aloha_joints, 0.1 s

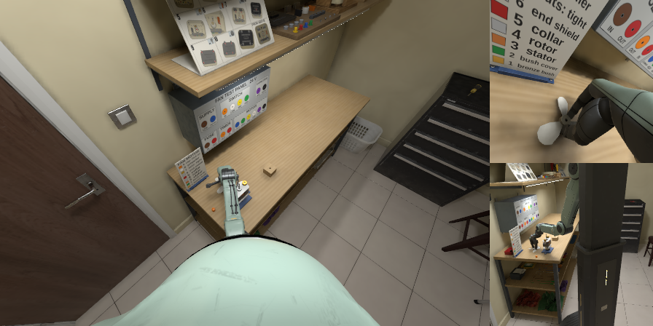R joints -14 19 65 3 -47 -5, 677 178 21, 0 0 -100, 95 31 0, 6, tips 20 36 149, 22 70 150, 8 53 88, -13 48 78. Torso joints 783. Base. Head 5 52. Camera 105 7 956, 61 5 -79, 9 -100 0
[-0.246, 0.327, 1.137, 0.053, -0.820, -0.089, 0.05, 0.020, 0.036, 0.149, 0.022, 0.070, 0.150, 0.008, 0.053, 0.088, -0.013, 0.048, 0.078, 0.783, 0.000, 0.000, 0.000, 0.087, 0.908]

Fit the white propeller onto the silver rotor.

[-0.246, 0.322, 1.176, 0.052, -0.855, -0.087, 0.00, 0.020, 0.046, 0.146, 0.023, 0.061, 0.147, 0.008, 0.053, 0.084, -0.013, 0.048, 0.074, 0.783, 0.000, 0.000, 0.000, 0.089, 0.908]
